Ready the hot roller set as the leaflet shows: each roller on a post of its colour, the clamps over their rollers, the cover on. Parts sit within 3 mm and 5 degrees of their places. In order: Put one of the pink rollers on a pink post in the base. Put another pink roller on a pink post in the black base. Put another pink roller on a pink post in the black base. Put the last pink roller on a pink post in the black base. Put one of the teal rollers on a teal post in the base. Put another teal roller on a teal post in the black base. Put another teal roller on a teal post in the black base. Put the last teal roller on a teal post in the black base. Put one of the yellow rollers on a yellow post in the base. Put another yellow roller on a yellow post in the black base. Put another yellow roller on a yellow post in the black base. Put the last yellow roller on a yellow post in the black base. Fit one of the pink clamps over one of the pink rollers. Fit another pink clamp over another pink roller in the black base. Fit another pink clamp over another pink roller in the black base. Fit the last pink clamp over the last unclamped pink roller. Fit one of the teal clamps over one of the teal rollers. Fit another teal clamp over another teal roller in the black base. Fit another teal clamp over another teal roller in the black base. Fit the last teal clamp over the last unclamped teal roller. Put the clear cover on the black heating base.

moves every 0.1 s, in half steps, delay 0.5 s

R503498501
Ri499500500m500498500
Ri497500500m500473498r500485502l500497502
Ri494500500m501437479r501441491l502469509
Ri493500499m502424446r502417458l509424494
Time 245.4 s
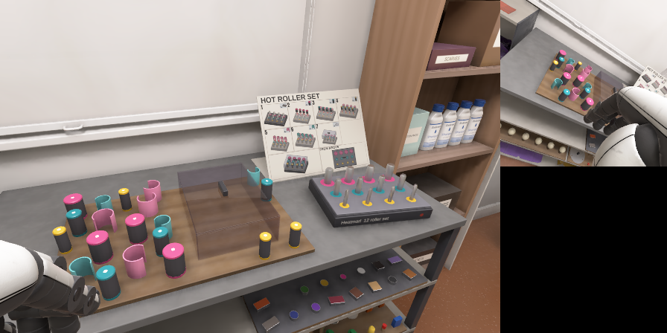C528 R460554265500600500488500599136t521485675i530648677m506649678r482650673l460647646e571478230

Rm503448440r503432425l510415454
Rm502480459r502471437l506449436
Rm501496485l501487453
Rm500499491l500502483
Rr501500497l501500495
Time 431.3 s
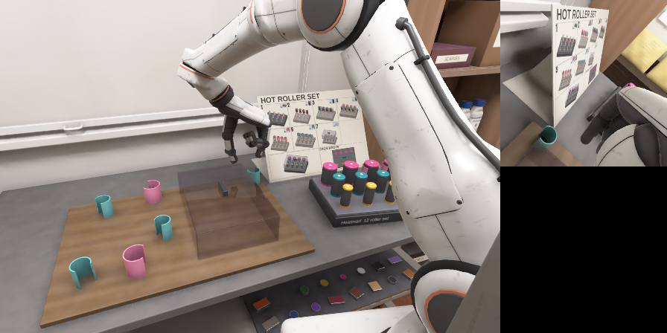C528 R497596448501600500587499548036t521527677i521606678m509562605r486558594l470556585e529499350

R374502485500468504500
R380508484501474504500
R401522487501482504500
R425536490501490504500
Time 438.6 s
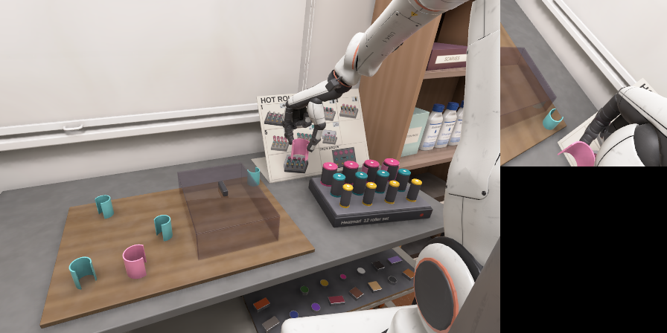C528 R544588453500600501423500564027t521533677i521599678m509564589r486561580l469559572e567485340

R541520501
R517516500
R506506498
hold
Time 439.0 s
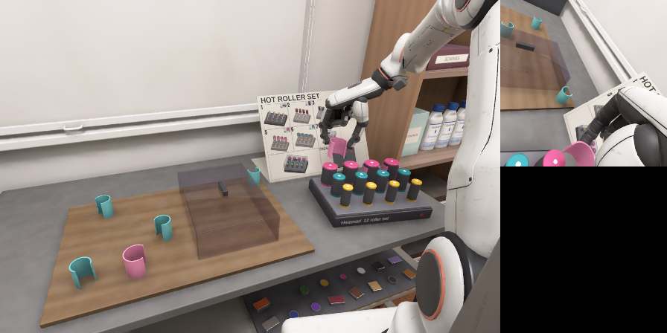C528 R572588456499600501407498538027t521533677i521599678m509564589r486561580l469559572e579494353

hold
hold
hold
hold
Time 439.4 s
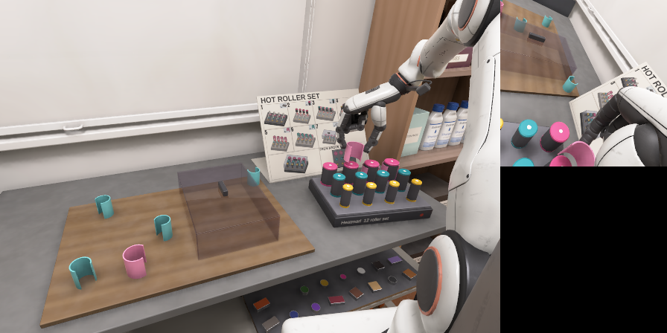C528 R583591457499600500406499533027t521533677i521599678m509564589r486561580l469559572e584498358

R497500497
hold
hold
hold
R499504498
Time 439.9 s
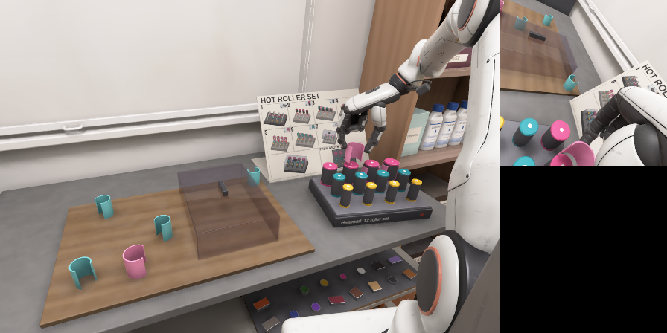C528 R583591457500600500406500534027t521533677i521599678m509564589r486561580l469559572e584498358

R497512499
R497516499
R499518498
R499526498
R499536498
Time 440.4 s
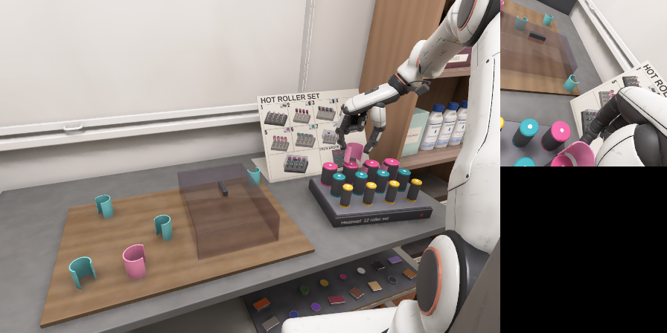C528 R583592457500600500406500534027t521533677i521599678m509564589r486561580l469559572e584498358

R499550498502500499500
R499560496
R500550496
R501530497
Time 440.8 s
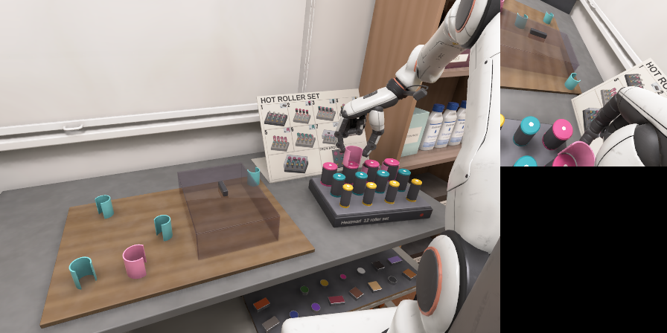C528 R582595457500600500406500534027t521533677i521599678m509564589r486561580l469559572e584499359

R501510497
R499502498
hold
hold
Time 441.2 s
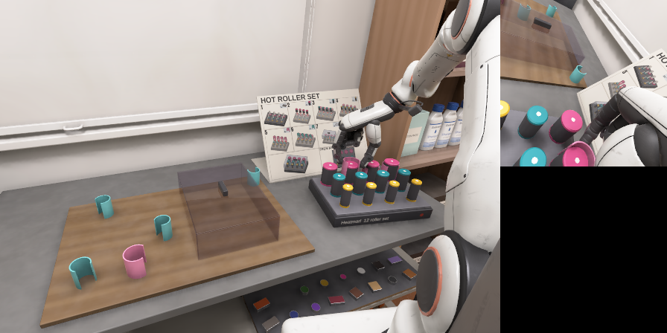C528 R582606457500600500406500533027t521533677i521599678m509564589r486561580l469559572e585502362

Rt500507499i501494499
Rt499500500i500499500
Rt500499500i500501500
Rt500499500i500502500
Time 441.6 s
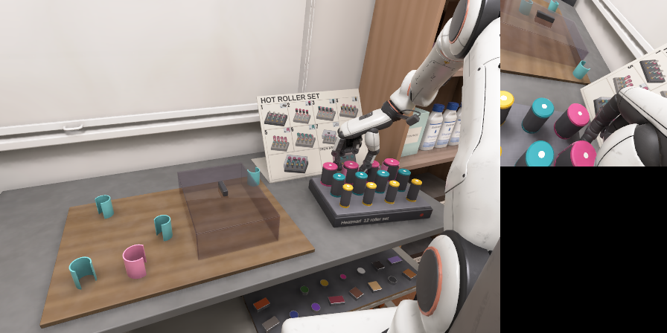C528 R582610457500600500406500533027t521533677i521599678m509564589r486561580l469559572e585503363

Rt500498500i500502500
Rt500497500i500502500
Ri500502500
Rm500499507r500498505l500499502
R499488498m500497510l501497508
R499468498m500498511r500496507l500498505
R488446492t500499500i500502500m499500509r500499508l500499503
R471428481500502500500l501498504
R440434461498508501500r500501505
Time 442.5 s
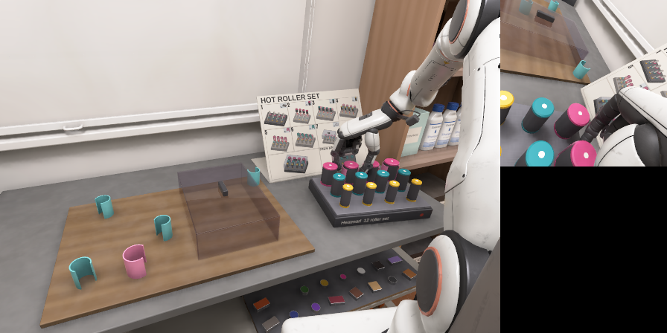C528 R582610457500600500406500533034t521528677i521603678m509564589r486561580l469559572e585503363

R409464441498516501500m500500502r500500503l501499504
R387488430499524498500
R384496427500532500500l500501502
R385496424501536502500
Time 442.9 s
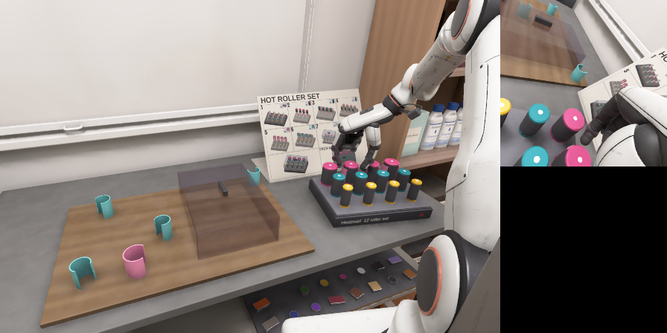C528 R582604457500600501406500534034t521528677i521604678m509561602r486557588l469556578e584500360

R385496424501538502500
R386496428500538500500
R392498430500536500500
R405498436501532502500
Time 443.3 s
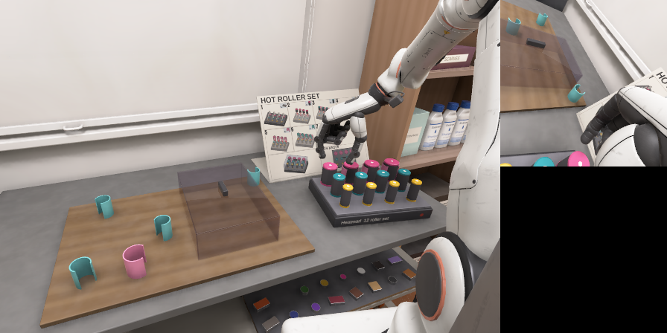C528 R563596446501600500410501544035t521527677i521606678m509561605r486557594l470555583e574488345

R426496452501524502500
R442496462501518502500
R449498468499516503500
R448500466499516503500
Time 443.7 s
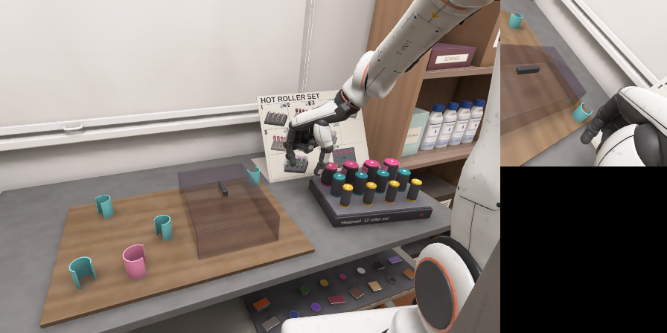C528 R538596430501600500427501568035t521527677i521606678m509561605r486557594l469555584e565479323

R452498469501516502500
R456498470500514500500
R458496474500512500500
R458498474499514503500
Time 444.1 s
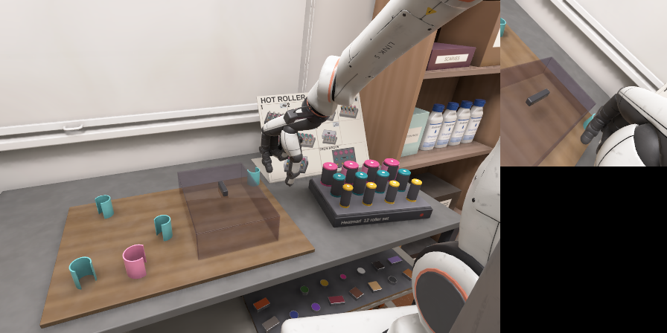C528 R521595420501600500442500582035t521527677i521606678m509561605r486557594l469555584e563477310

R459500473499514503500
R459500471498514501500
R454498471500514500500
R449498468500516500500
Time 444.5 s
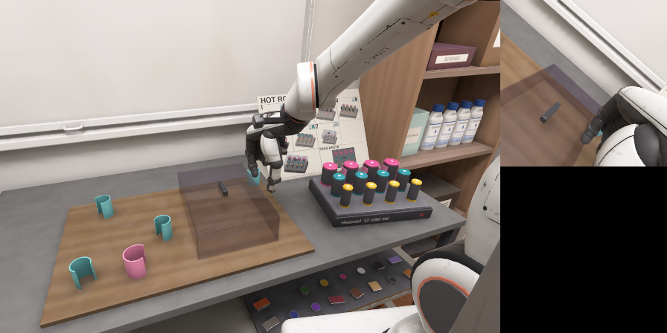C528 R510596413501600500452500588035t521527677i521606678m509561605r486557594l469555584e564477306

R448500466500518500500
R448500466498518501500
R434500457498522501500
R409500443500530500500
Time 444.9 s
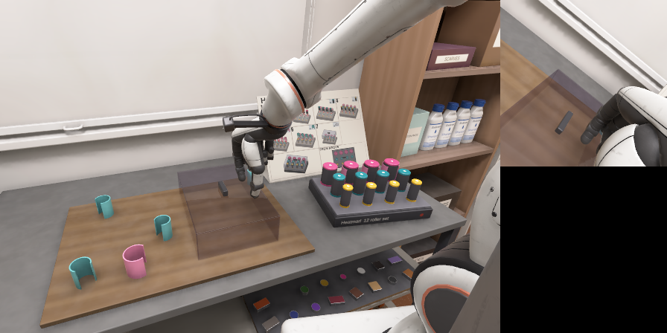C528 R501596407500600500462501592035t521527677i521606678m509561605r486557594l469555584e564477305

R392500432500536500500
R384502427498538501500
R386504426498536501500
R388506427497532499500
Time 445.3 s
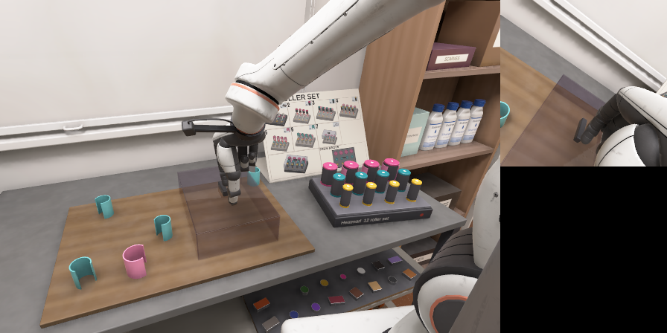C528 R489595400500600500474500597035t521527677i521606678m509561605r486557594l469555584e562477306

R399518434497524499500
R422536449496514501500
R451544468496506501500
R477542485496502501500
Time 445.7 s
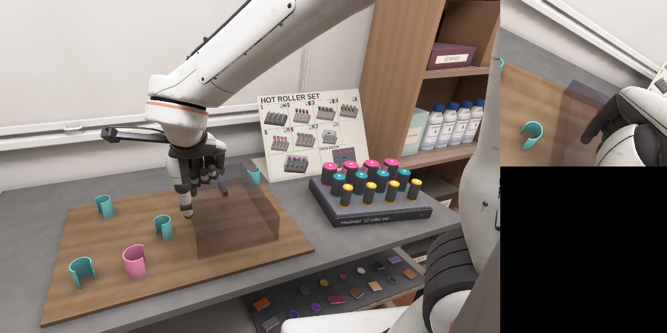C528 R467595387500600501501499600035t521527677i521606678m509561605r486557594l469555584e550479311

R494528496
hold
hold
hold
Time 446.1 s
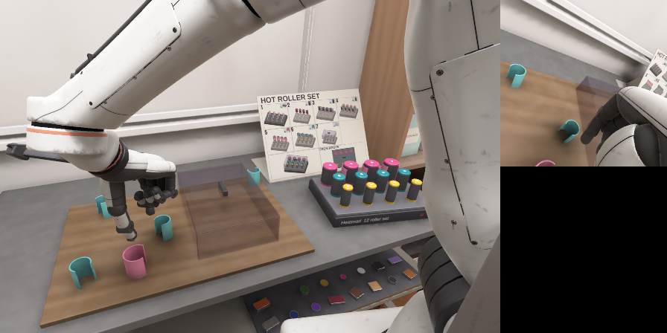C528 R445599373500600501520499598035t521527677i521606678m509561605r486557594l469555584e529485314

R502500499
hold
hold
R505500502
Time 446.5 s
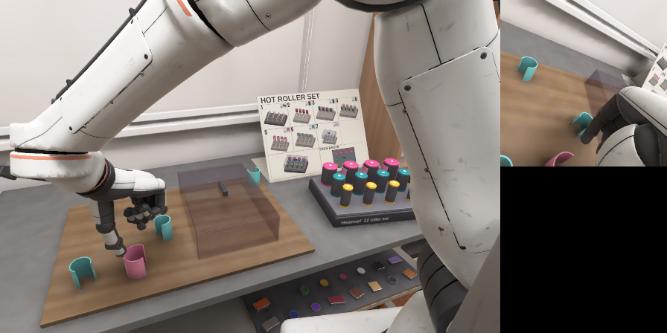C528 R441605371500600500521500598035t521527677i521606678m509561605r486557594l469555584e524488314

hold
hold
hold
R501516497
R500536496500498500500
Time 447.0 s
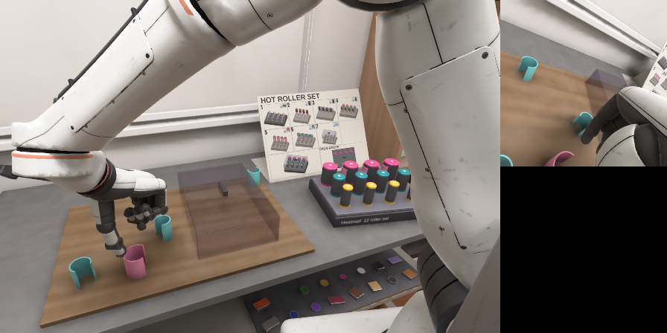C528 R441606371500600500521500598035t521527677i521606678m509561605r486557594l469555584e524488314

R501544497
R502538499
R503532501
R503524501
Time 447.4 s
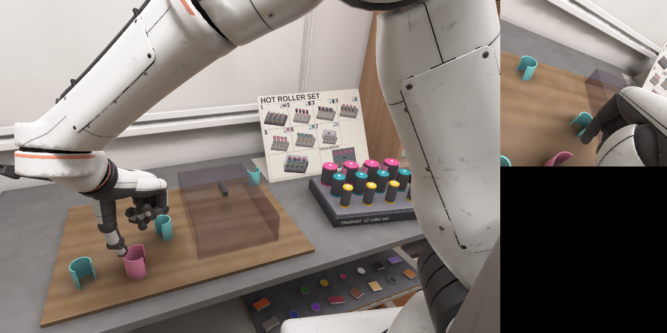C528 R442606372500600500521500598035t521527677i521606678m509561605r486557594l469555584e524488314

R502512499
hold
hold
Rt500503500i500497500
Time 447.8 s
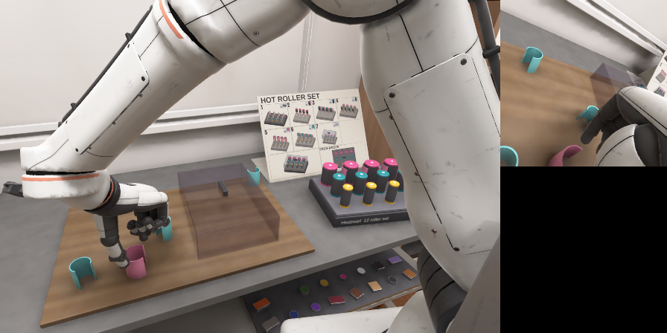C528 R441614371500600500520500598035t521527677i521606678m509561605r486557594l469555584e520490315

Rt500506500i500495500
hold
Rt500505500i500495500
Rt500499500i500495500
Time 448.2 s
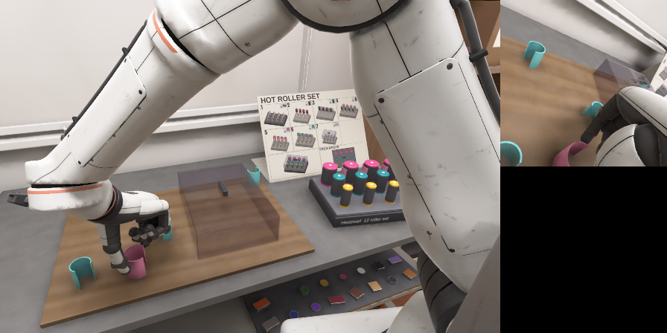C528 R441618371500600500520500598035t521527677i521606678m509561605r486557594l469555584e519491316

Rt500502500i500498500
Rt501507499i501494499m500501497r500500497l501501498
Rt501513497i501490498m500500495r500500496l501501496
Rt501513497i501489497r500500496
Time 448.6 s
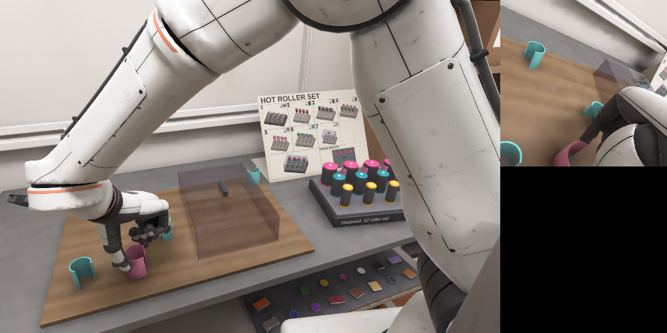C528 R441618371500600500520500598028t521533677i521602678m509561605r486557594l469555584e519491316

Rt501513497i501487497m500500495r500500496l501501496
Rm500500496r500500496l501501497
Rm500500496r500501496l501501497
Rm500500496r500501496l500501497
R503496501m500500496r500501496l500501497
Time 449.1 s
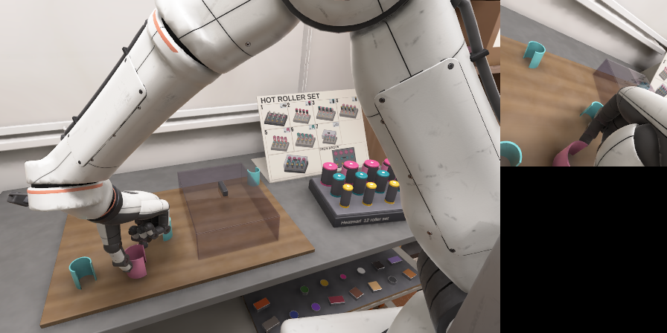C528 R441618371500600500520500598026t521534676i522601678m509562601r486557591l470556581e519491316

R503480501m500500496r500501496l500501497
R502458499m500501496r499501496l500501497
R502430499
R504410500m500502498r499502498
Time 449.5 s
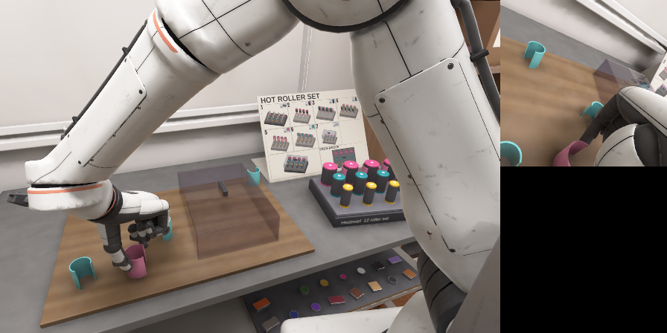C528 R441618371500600500520500598026t521534676i521601678m509562596r486558586l470558577e519491316

R520394514500504500500
R541396529500512500500
R573430549499524498500
R599464567499536498500
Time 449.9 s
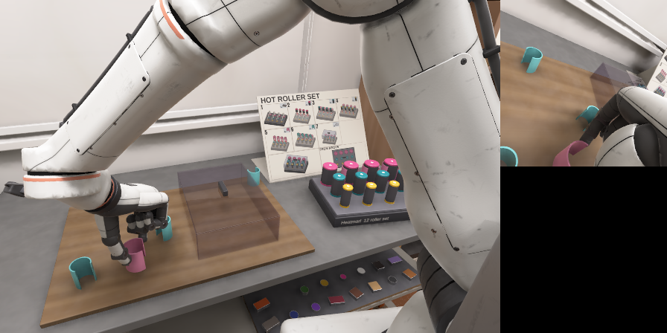C528 R441612371500600500520500598026t521534676i521601678m509562590r486559581l469559573e521490315

R611490575499544498500
R613496576499548498500
R615500576501550497500
R612500574501550497500
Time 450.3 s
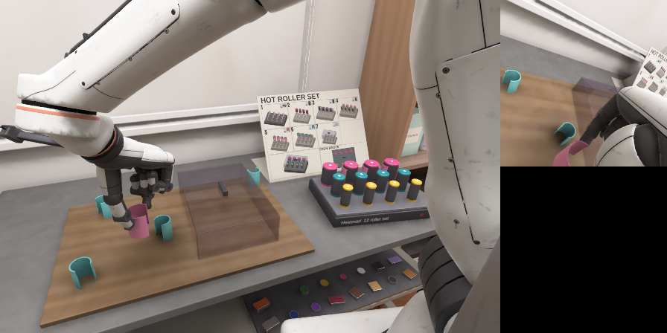C528 R448590376499600500526500597027t521534676i521601678m509564589r485560580l469559573e532484313

R613500576501550497500
R613500576501550497500
R616500577500552496500
R613502576500550496500
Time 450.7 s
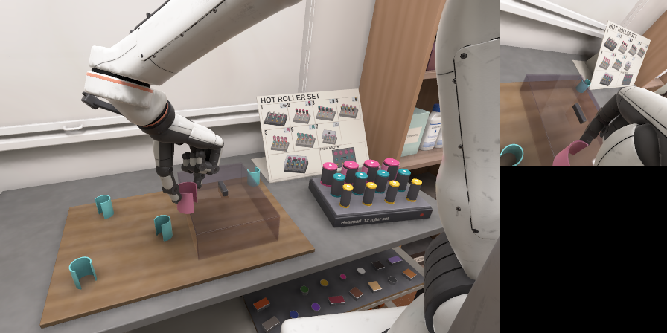C528 R471588391499600499556502583027t521534676i521601678m509564589r485560580l469559573e540482316

R613502576503550497500
R615500576503550497500
R614500574500550496500
R613502576500550496500
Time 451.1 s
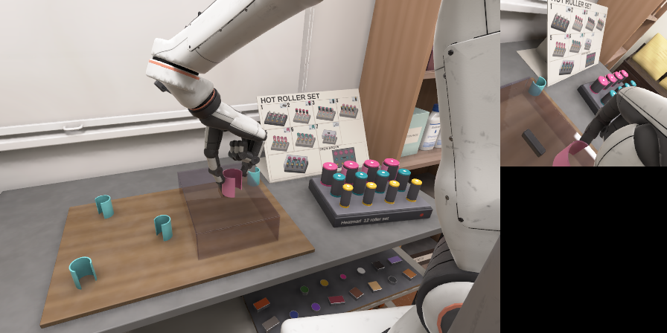C528 R496588408498600499582502557027t521534676i521601678m509564589r485560580l469559573e543482322

R616502577501550497500
R612500574501548497500
R612500573501544497500
R608502570501538497500
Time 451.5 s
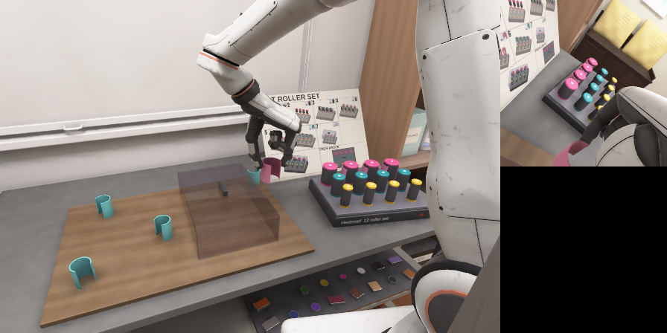C528 R520588424498600500597502522027t521534676i521601678m509564589r485560580l469559573e544484332

R596506559501526497500
R579508549502516499500
R548514531
R525518516503502497500
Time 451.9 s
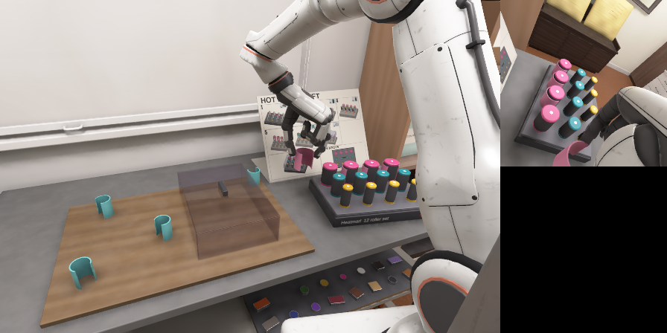C528 R544588441499600499599501485027t521534676i521601678m509564589r485560580l469559573e546491347

R508512505503500497500
hold
hold
hold
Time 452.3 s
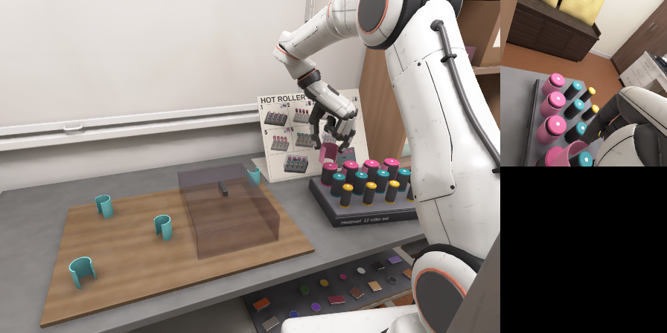C528 R563589453499600499594501467027t521534676i521601678m509564589r485560580l469559573e552500361

hold
hold
hold
hold
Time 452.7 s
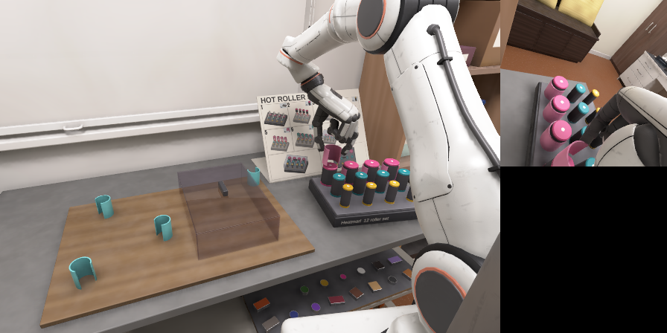C528 R565592454500600500594500467027t521534676i521601678m509564589r485560580l469559573e552501363

R501502497
R503506497500502500500
R503510497
R502516499
R501524497
R501534497
R501552497
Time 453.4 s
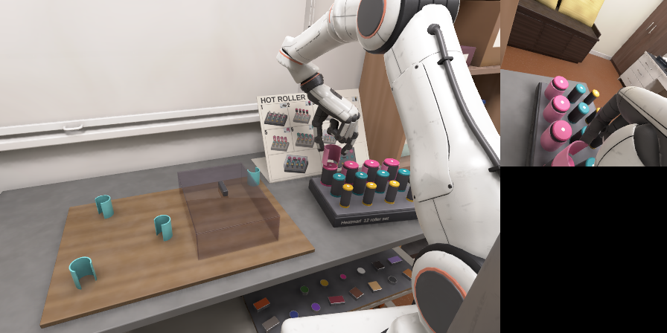C528 R565592454500600500594500467027t521534676i521601678m509564589r485560580l469559573e552501363

R501562497
R501548497
R501528497
R501512497
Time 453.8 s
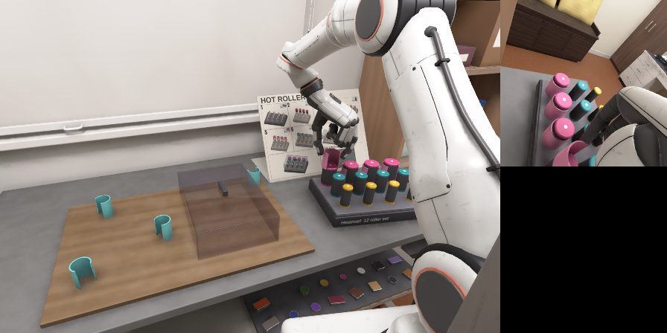C528 R565596454500600500594500466027t521534676i521601678m509564589r485560580l469559573e552502364

hold
hold
hold
hold
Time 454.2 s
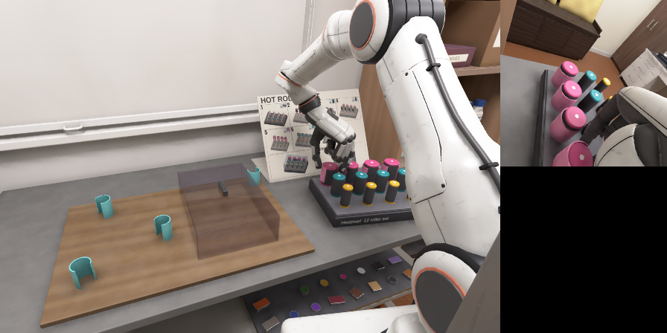C528 R565608454500600500594499466027t521534676i521601678m509564589r485560580l469559573e552506367

Rt500506499i501493499
Rt501500500i500499500
Rt500499500i500501500
Rt500499500i500502500
Rt500498500i500502500
hold
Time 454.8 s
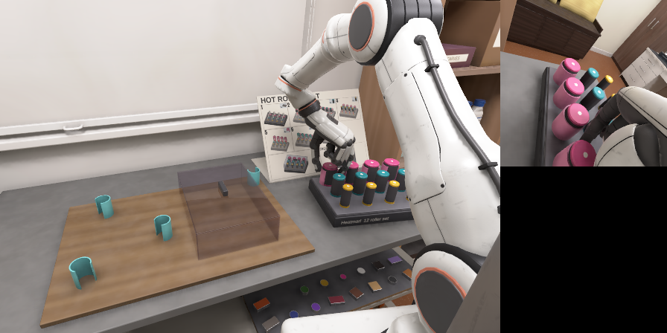C528 R565610454500600500594500466027t521534676i521601678m509564589r485560580l469559573e552506367

hold
Rt500498500m500498507r500500504l501497504
R501488497m500499508r500498505l501496505
R502470499t500498500m500500508r500500507l500499506
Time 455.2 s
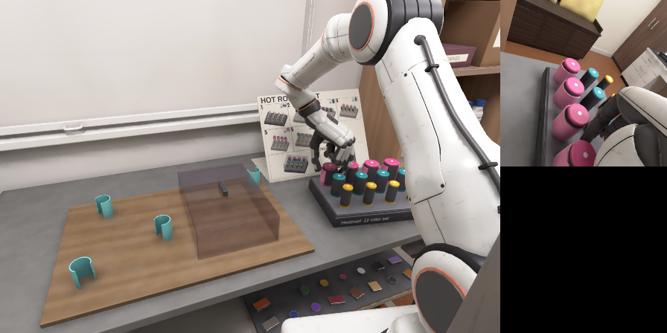C528 R565609454500600500594500466030t522532676i521603678m509564589r485560580l469559573e552506367

R488448496t500501500i500499500m500500510r501498510l500499509
R461434489500498500500t500505500i500496500m500499507r500498507l501500506
R427442483500486500500t500502500i500498500m500499505r500498505l501499504
R392468475500472500500t500502500i500497500
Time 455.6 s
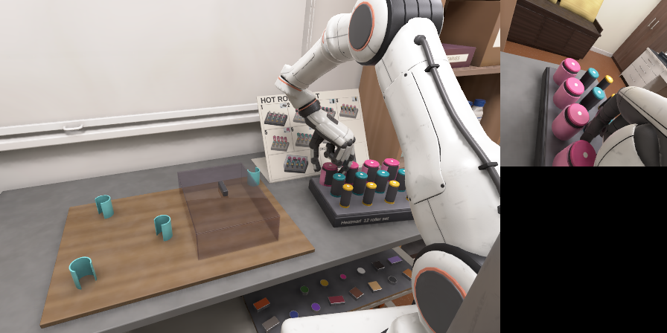C528 R565609454500600500594500466032t521530676i521604678m509562593r486560582l469557575e552506367

R377492470500460500500t500506499i501493499m500500498r500501498l500500498
R380498472500450500500t500501500i500498500m500501501r500501500l501500500
R394498475498446501500t500498500i500502500r500500501l500500501
R394498475499444503500
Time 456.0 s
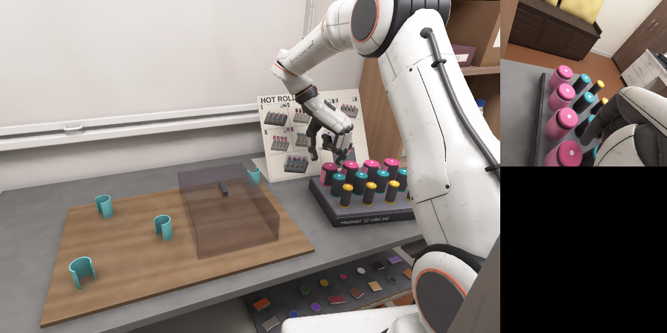C528 R560598453500600501595500468028t522532676i521602678m509562604r486557592l470556584e551503364

R392498475501444502500
R394498475501446502500
R396498474501446502500l501500500
R396498476501446504500
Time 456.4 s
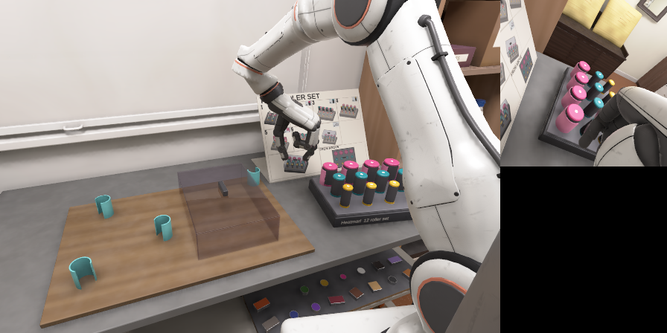C528 R534596448501600500600499501024t522535676i522599678m509562604r486558592l470555584e542498355

R396498476500446504500
R394496477500444504500
R394496475501444504500
R394498475501446504500
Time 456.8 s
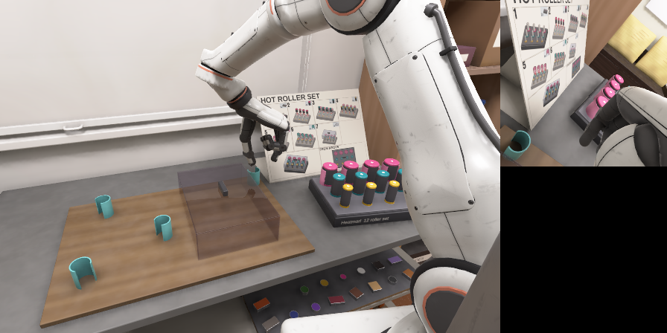C528 R510596443501600500591499542028t521532676i522601678m509562605r486557594l469555585e536494347

R396498476501446504500
R397498478500446504500
R396496476500446504500
R392496475501444504500
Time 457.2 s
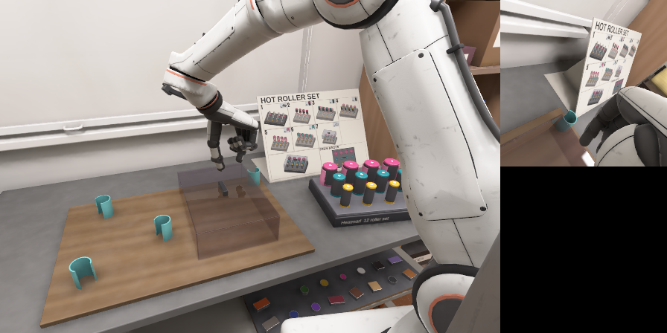C528 R486596438501600500566500575028t521532676i522601678m509562605r486557594l470555585e532492340

R392498475501444504500
R395496478500444504500
R397496478500444504500
R394496477500444504500
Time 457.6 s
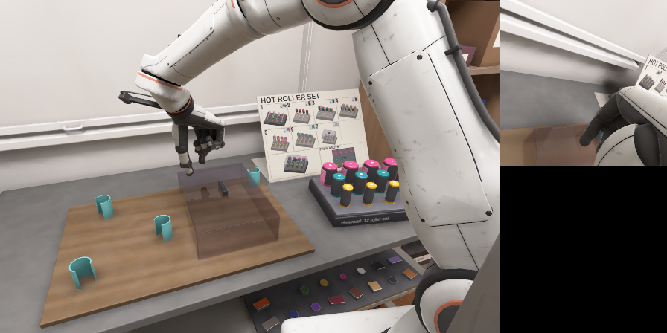C528 R463596433501600499530500595029t521532676i522601678m509562605r486557594l470555585e528492337

R393498477500448504500
R384502476500450506500
R391514478500458506500
R411530481500472504500
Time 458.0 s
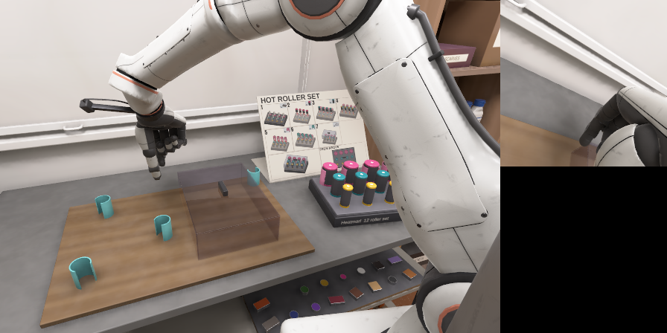C528 R439596428502600500488501599029t521532676i522601678m509562605r486557594l470555585e523495336

R442540488500486504500
R474538495
R494526500
R503510501500500504500
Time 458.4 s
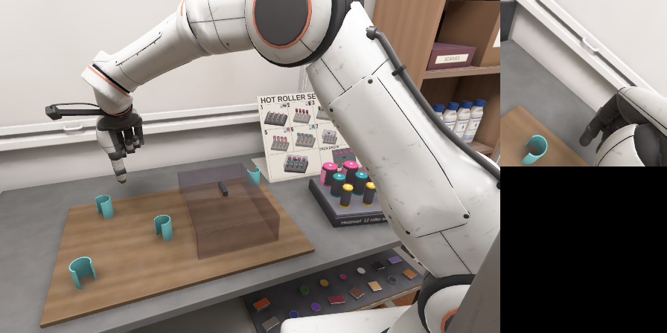C528 R414597423502600500451501587029t521532676i522601678m509562605r486557594l470555585e516501339

hold
hold
hold
hold
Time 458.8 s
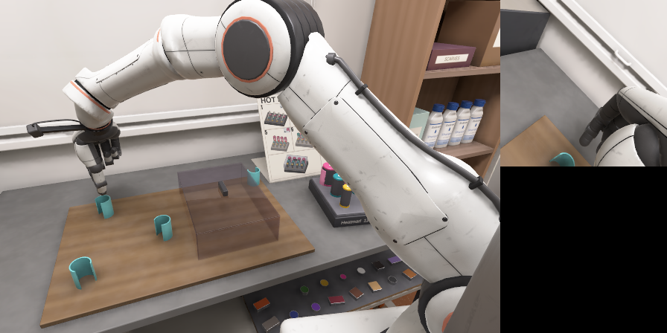C528 R403605421502600500442501582029t521532676i522601678m509562605r486557594l470555585e508510341

hold
R504496499
hold
hold
hold
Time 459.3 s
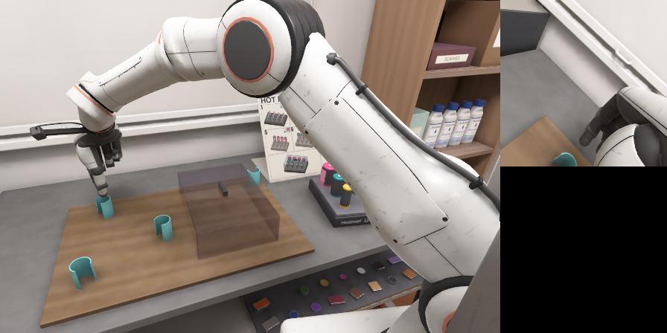C528 R403606421500600499442501582029t521532676i522601678m509562605r486557594l470555585e508510342

R499518498
R499536498
R499544498
R501538497
R503532497
R501522497
